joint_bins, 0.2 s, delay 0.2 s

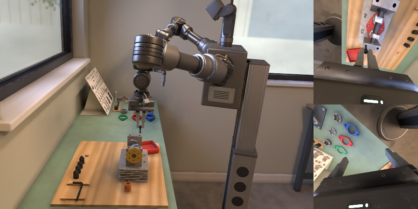R joints 120 32 -113 124 -71 17 -67, 446 -218 1146, 0 0 -100, -92 39 0, 110. L joints 114 51 -119 136 -73 3 97, 385 325 1072, 0 0 -100, 96 28 0, 12. Torso joints 849. Base. Camera 88 1431 1533, 19 -93 -30, -97 -22 6

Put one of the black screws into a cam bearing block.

128 128 128 128 128 128 128 255 126 128 128 127 129 126 127 1 128 128 128 128
